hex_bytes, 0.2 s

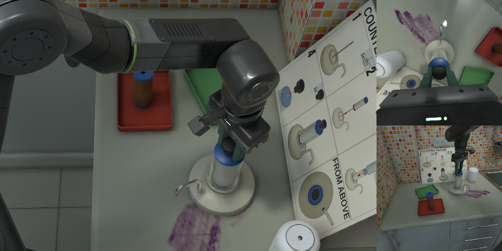R 141 953 546, 0 100 0, -62 0 79, 32. Camera 1122, 5 85 52, 100 -6 0

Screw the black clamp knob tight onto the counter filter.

800800800800800813FFF
